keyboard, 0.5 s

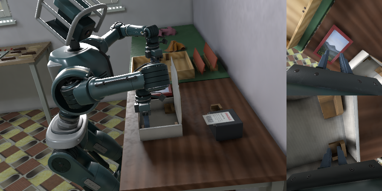R -66 713 1084, 1 99 -16, 4 -16 -99, 18. L -2 593 1450, 1 100 0, 45 0 -89, 32. Base. Camera 747, -5 46 89, 99 12 0

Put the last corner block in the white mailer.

R> a1 s7
